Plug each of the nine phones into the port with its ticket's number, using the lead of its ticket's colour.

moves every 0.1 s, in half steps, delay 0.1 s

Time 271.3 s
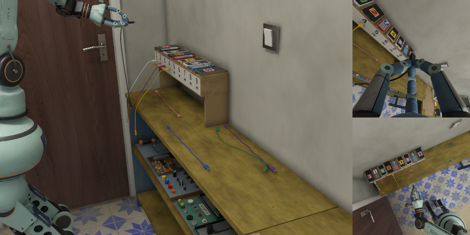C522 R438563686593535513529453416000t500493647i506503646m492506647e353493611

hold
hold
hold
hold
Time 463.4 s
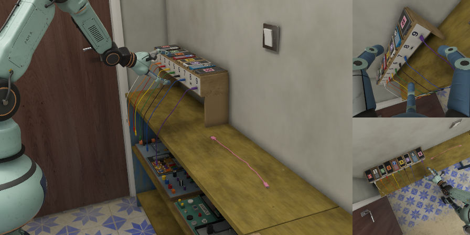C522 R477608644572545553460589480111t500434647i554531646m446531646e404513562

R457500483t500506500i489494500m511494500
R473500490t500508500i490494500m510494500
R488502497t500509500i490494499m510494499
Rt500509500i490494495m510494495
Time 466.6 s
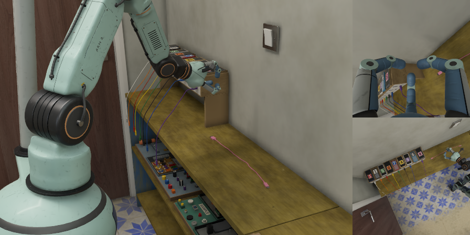C522 R533608596572545552459589480026t500479633i518510632m482510632e464511515

B506489500
B504493500
hold
hold
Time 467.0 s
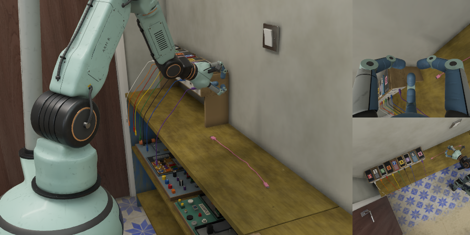C522 R536608594572545553459589480026t500479633i518510632m482510632e467511512

hold
hold
hold
R500492500
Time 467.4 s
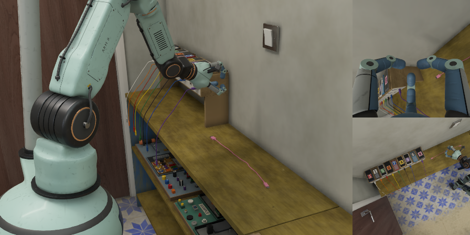C522 R536608594572545552459589480026t500479633i518510632m482510632e467511512

R500484500502502502500
R498482502507508508500
R498486504511514511500
R498494506517522519500
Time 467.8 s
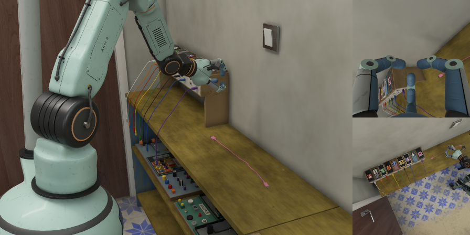C522 R535605594573546550454588486026t500479633i518510632m482510632e465510511

R499500510524530524500
R497512512530538528500
R497524512534542530500
R497530512536544532500
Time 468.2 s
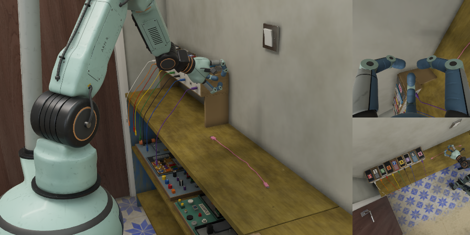C522 R535608596576551541438576519026t500479633i518510632m482510632e464512515

R499530512536546532500
R497530512534546532500
R497530512534546530500
R499530510534546528500
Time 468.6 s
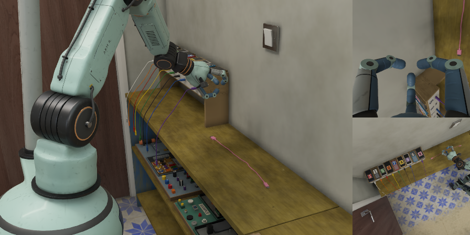C522 R534615598575559529437551559026t500479633i518510632m482510632e465516521

R499528510536548528500
R499528512536548528500
R497528512534548528500
R499528510534550528500
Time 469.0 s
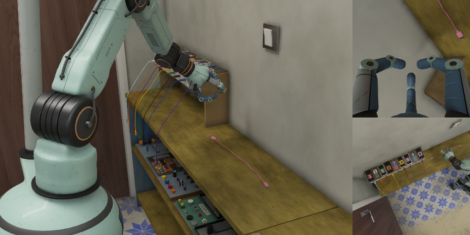C522 R534621600571568519457520588026t500479633i518510632m482510632e466521526

R499528510534550528500
R499528510534550526500
R499528510532552526500
R501528510532552528500
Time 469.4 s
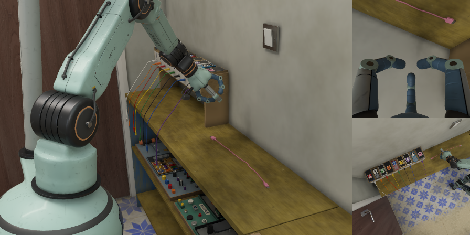C522 R533628602562578511494491599026t500479633i518510632m482510632e468527530

R501526510532552526500
R501526510530550526500
R499526510530552526500
R499528508530554528500
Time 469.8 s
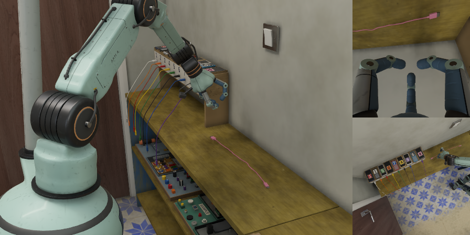C522 R533634605550586508536471589026t500479633i518510632m482510632e471532533

R501528508528552526500
R501528508526552528500
R501528510526554528500
R501528510526554528500
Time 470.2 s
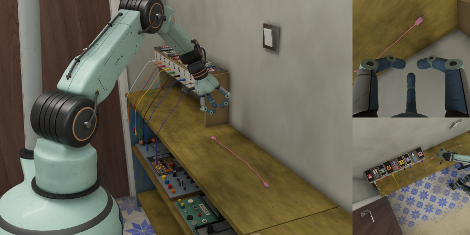C522 R532640607534594509573468560026t500479633i518510632m482510632e476537534

R501528508524554528500
R501528508522554531500
R501528508522554531500
R501528508520554531500
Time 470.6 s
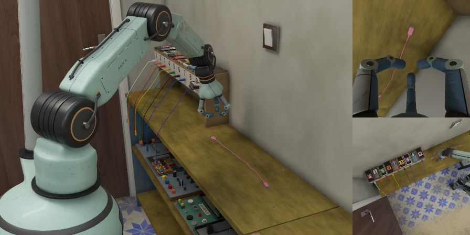C522 R532646609518597514596480519026t500479633i518510632m482510632e481543534

R501528508518554533500
R501530508518554533500
R501528508518554533500
R499528508516554535500
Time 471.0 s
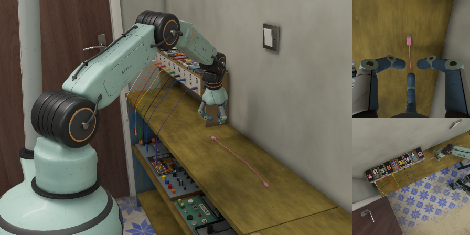C522 R531652611502597523597504477026t500479633i518510632m482510632e486549534

R500528506514554535500
R500530506512552537500
R500530506512552537500
R499528508511550537500
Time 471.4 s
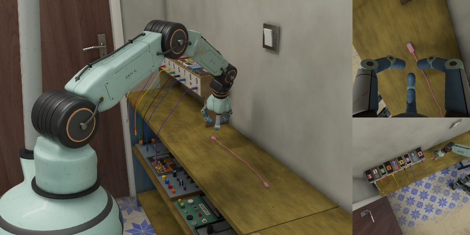C522 R531659613487593534575532443026t500479633i518510632m482510632e491556532

R498526506510548535500
R498524506508542532500
R500520504506534526500
R500512504505522518500
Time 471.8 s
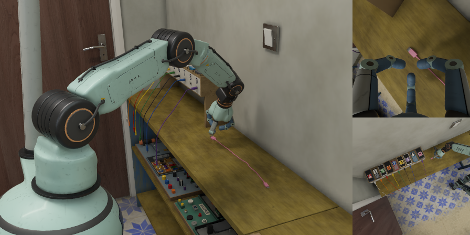C522 R530663614479587545544550425026t500479633i518510632m482510632e495561531

R500508502503514512500
hold
hold
R500500500
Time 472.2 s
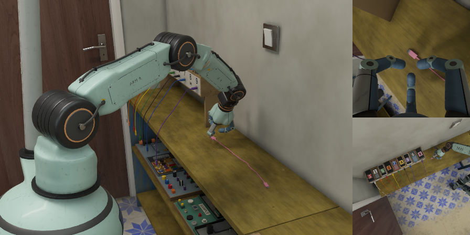C522 R530664615477585547537553423026t500479633i518510632m482510632e496563531

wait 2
R498504504
R499510508
R497518512
R493524516
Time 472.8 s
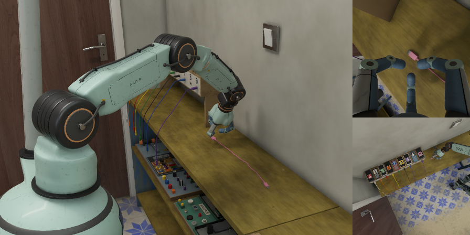C522 R530667616477585547537553423026t500479633i518510632m482510632e496565532

R493526522
R493528522
R495526518
R497522514
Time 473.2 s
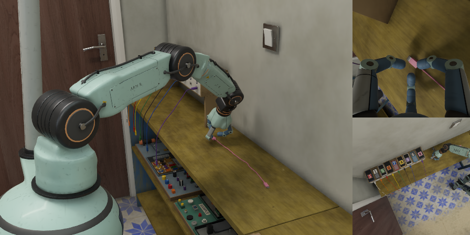C522 R528672620477585547537552423026t500479633i518510632m482510632e495573534

R499518508
R498512504
R498508502
R500504500
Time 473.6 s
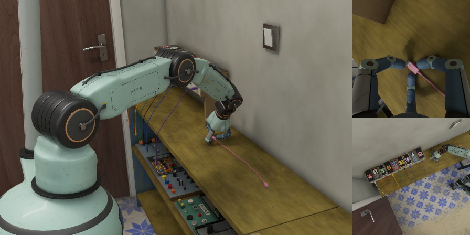C522 R528675622477585547537553423026t500479633i518510632m482510632e495576535

R500504500
hold
Ri500501501
Rm500502501
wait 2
Rt500505500i496498501m504499501
hold
Rt500505500i495498500m504498500
Rt500504500i495498500m505498500
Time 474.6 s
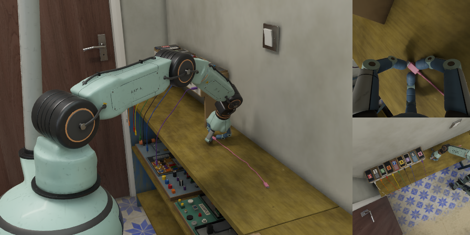C522 R528675622477585547537552423018t500483633i515508633m485508633e495576535

Rt500504500i495498500
Rt500504500i500501500m500501500
Rt500505500i500501499
Rt500505500
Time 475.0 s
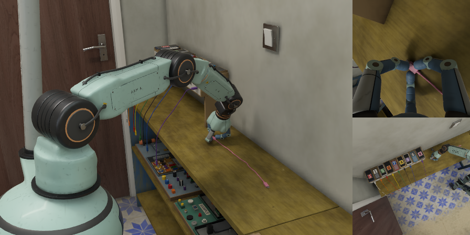C522 R528675622477585547537553423013t500489633i514507633m485507633e495576535

Rt500505500
Ri499500500m501501500
Rt500501498i496498497m504499498
Rt500501498i494497497m506497497
Ri494497496
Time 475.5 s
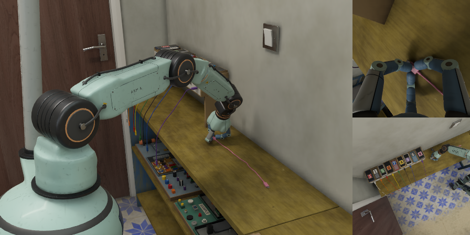C522 R528675622477585547537553423010t500493632i514507633m486507632e495576535

Rt500501499i494498497m505499497
R500502502i494499497
hold
R500502500
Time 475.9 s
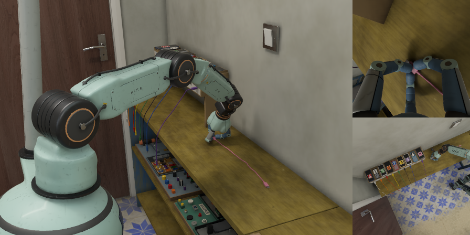C522 R528675622477585547537553423008t500494631i514506632m486506632e495576535

hold
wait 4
R500500500
R500496500
R498488498502498500500
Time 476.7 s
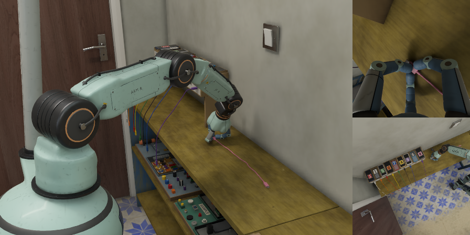C522 R528675622477585547537552423008t500494631i514506632m486506632e495576535

R496482494502494500500t500500501
R491482487500488500500
R487482481500482500500i494500497
R480486471500474500500
